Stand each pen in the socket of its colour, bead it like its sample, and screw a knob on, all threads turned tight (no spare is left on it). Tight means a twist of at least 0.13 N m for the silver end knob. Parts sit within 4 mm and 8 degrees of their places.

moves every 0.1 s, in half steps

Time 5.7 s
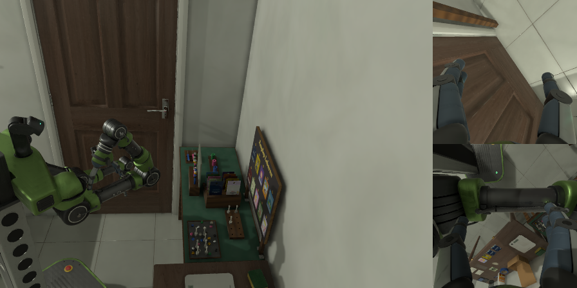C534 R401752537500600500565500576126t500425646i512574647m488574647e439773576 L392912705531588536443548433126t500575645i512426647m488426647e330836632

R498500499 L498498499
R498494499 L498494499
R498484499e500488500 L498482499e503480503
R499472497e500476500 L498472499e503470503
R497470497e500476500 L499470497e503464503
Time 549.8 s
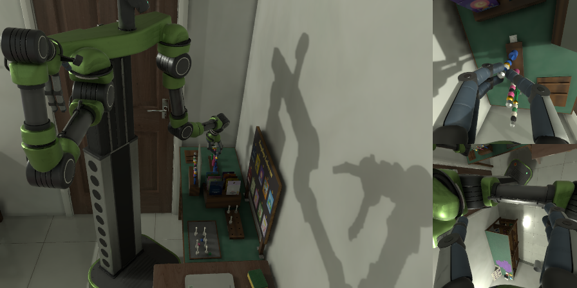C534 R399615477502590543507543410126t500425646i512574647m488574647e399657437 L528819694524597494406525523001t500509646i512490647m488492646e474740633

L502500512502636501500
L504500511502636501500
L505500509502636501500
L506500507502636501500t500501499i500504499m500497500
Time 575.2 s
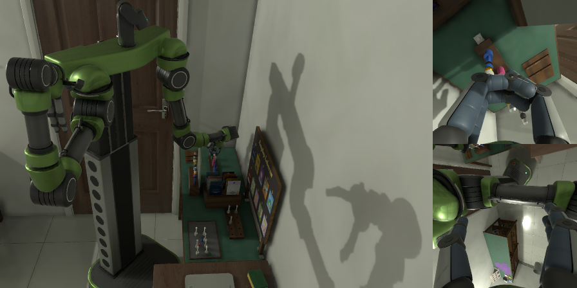C534 R399631477502590543507543410126t500425646i512574647m488574647e400673437 L523825697485598510414482548000t500509645i512523596m488523596e480754634

L490544502499520506500
L491544505501540507500
L494544508501558509500i500498500m500498499
L498544510502570510500i500497498m500497498
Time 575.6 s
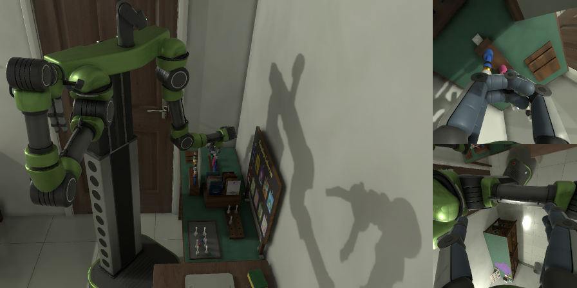C534 R398631477502590543507543410126t500425646i512574647m488574647e400673437 L523825698489599513423483561000t500509645i512523598m488523598e476755631

L502544512502576510500i500496497m500497497
L504544511504578511500i500496501m500496502
L505542509505580509500i500496505m500496506
L506542507505580509500i500497510m500495512
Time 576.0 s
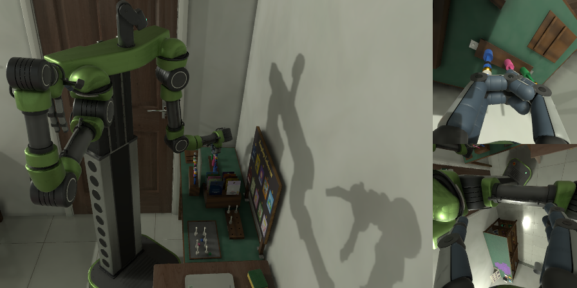C534 R399631477502590543507543410126t500425646i512574647m488574647e400673437 L525825700494598516454483587000t500509645i512521593m488522593e470756627

L507544505506580507500
L507544503506580507500
L508544501508580506500
L508544501508578506500
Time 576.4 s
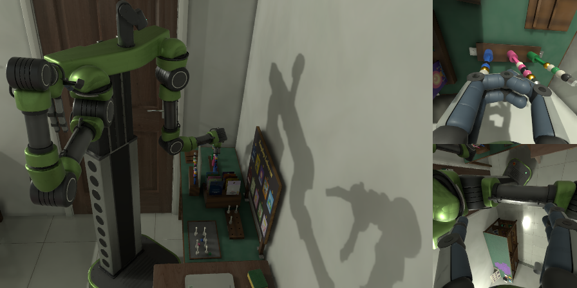C534 R398631477502590543507543410126t500425646i512574647m488574647e400673437 L528825701502599517495483598000t500509645i512519601m488520600e464756622

L507544499509576504500
L503544497507564503500i500506493m500502495
L501542498508546501500i500508490m500504492
L495534502508516501500i500507490m500503492
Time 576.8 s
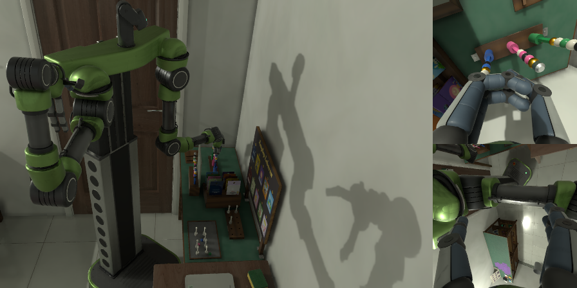C534 R399631477502590543507543410126t500425646i512574647m488574647e400673437 L531825700507599516530483594000t500510645i512521598m488524594e460756619

L493524506508490501500i500507489m500500498
L493514506508474501500i500505492m500495504
L495506507508470501500i500503494m500492508
L498506504506476501500i500496506m500496507
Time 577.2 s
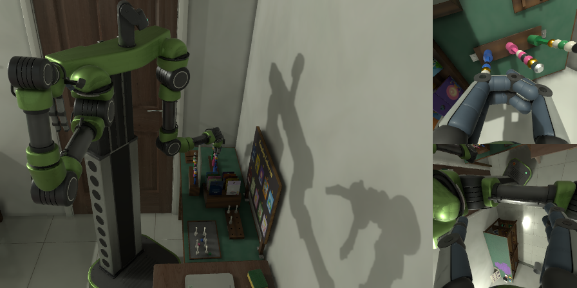C534 R399630478502590543507543410126t500425646i512574647m488574647e400673437 L531825701505598517524482595000t500511646i512525593m488523594e461756619

L501504503i500492509m500495509
L502500501i500492509m500497508
L502492501i500492508m500499504
L502478501m500503498
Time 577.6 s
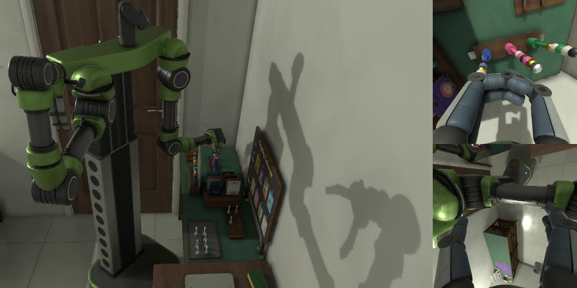C534 R399630478502590543507543410126t500425646i512574647m488574647e399673437 L531824701504598519518481596000t500510645i512518601m488519603e461756620

L499462502i500498501m500505491
L499450502i500504496m500503493
L497448503i500506495m500501497
L497462503i500505495
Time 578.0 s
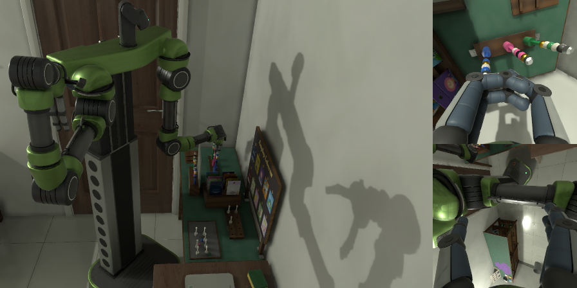C534 R399630478502590543507543410126t500425646i512574647m488574647e399673437 L531818701504598520518480596000t500509645i512519600m488522597e460756619

hold
hold
hold
hold
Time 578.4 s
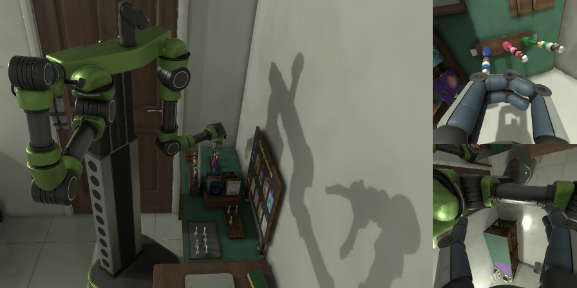C534 R399630478502590543507543410126t500425646i512574647m488574647e399673437 L531815701504598520518480596000t500509645i512522597m488522597e460756619

hold
hold
L501502503
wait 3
L498506499500486500500
L495510496500466500500
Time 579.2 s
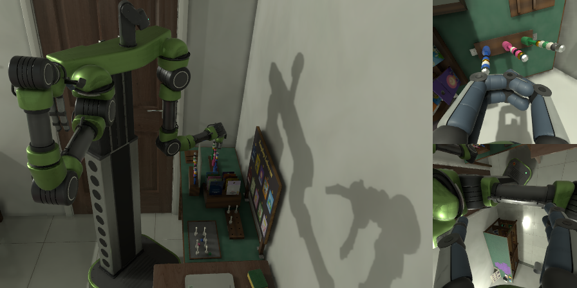C534 R399630478502590543507543410126t500425646i512574647m488574647e399673437 L531815701503598520517480596000t500509645i512522597m488522597e460756619

L487516494500436500500
L480520496500408500500
L476522496500388500500
L476524494502380501500
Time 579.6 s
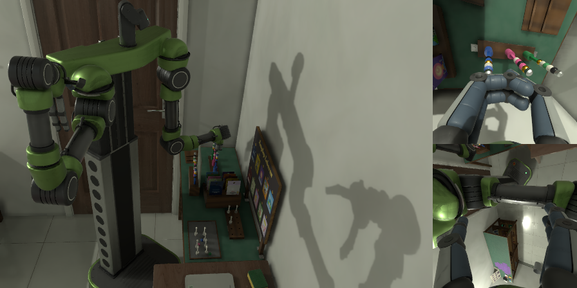C534 R399630477502590543507543410126t500425646i512574647m488574647e399673437 L528818700495598519476480595000t500509645i512522597m488522597e466756623

L478524491502376501500
L480524487502380501500
L484520487499398502500
L487514490499422502500
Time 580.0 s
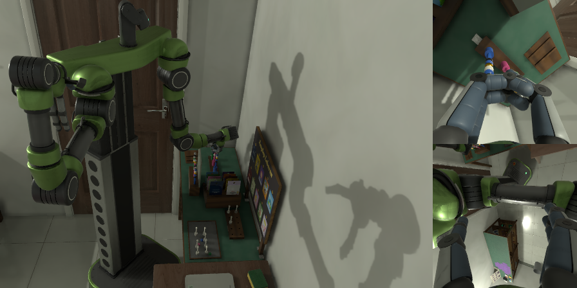C534 R400630478502590543507543410126t500425646i512574647m488574647e399673437 L525822698485598514424479561000t500509645i512522597m488522597e477755631

L492514492499452502500
L494514498
L494516499
L491518501
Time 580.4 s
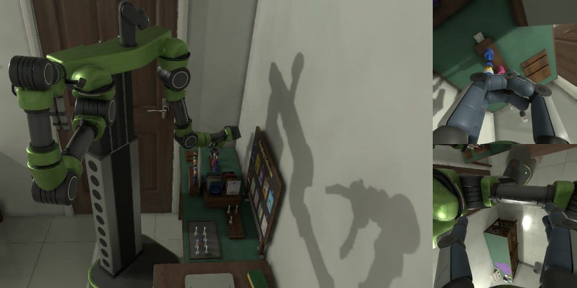C534 R399630478502590543507543410126t500425646i512574647m488574647e399673437 L524824697482598510413479544000t500509645i512522597m488522597e481754635

L487520501
L481526498m500499501
L479532498i500499502m500498502
L482538497i500499503m500497504
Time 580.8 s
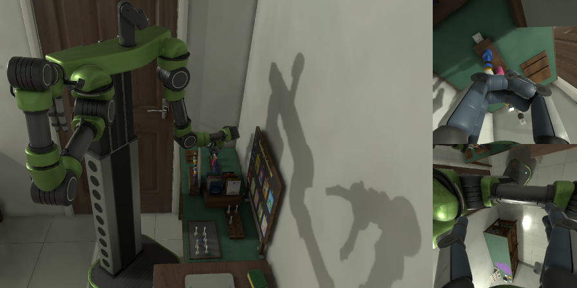C534 R399631477502590543507543410126t500425646i512574647m488574647e399673437 L523825697483598511412480544000t500509645i512522596m488523595e480754634

L486540498i500498504m500496505
L489542500498508506500i500498506m500495508
L494542508498544506500i500497507m500494509
L502542516499588506500
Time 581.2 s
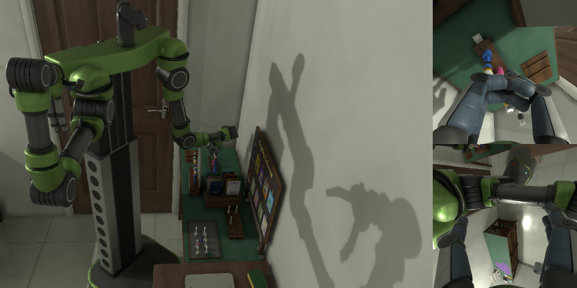C534 R399631477502590543507543410126t500425646i512574647m488574647e400673437 L522825697485598511414482548000t500509645i512522597m488522596e479754634

L508542521501622507500
L515542520503640508500i500500499m500499502
L500504504500492500500m500499503
R506496511 Li500501498m500498504
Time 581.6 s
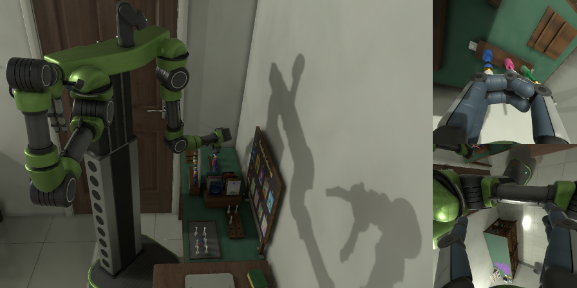C534 R398631477502590543507543410126t500425646i512574647m488574647e400673437 L525825700494599516453483587000t500509645i512522596m488523595e469756626

Li500501501m500496507
Li500501502m500496507
Li500500503m500496507
hold
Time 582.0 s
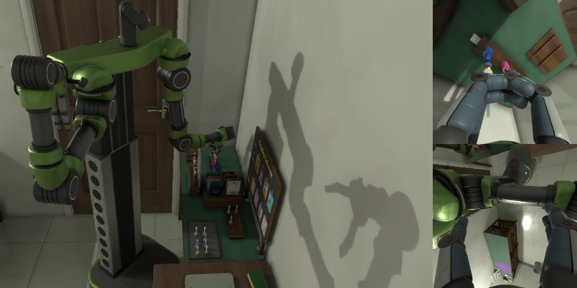C534 R400630478501590543507543410126t500425646i512574647m488574647e400673437 L524825700490599513429484569000t500509645i512522598m488521600e474756630

L495502496i500499499m500501496
L496502498m500503492
L500500500i500498497m500504489
L501500503
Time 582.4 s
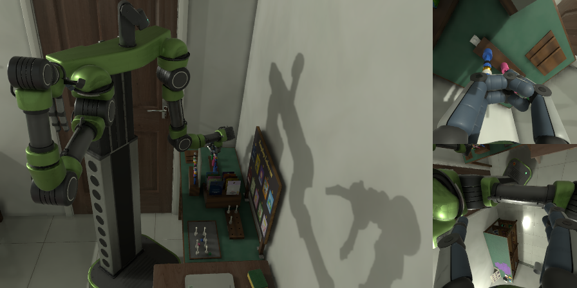C534 R399631477502590543507543410126t500425646i512574647m488574647e399673437 L523825699490599514429483569000t500509645i512521596m488522594e474756630

Li500499500m500500501
L499490502i500501502m500499504
L497478501499500502500m500499504
L502456496501500507500
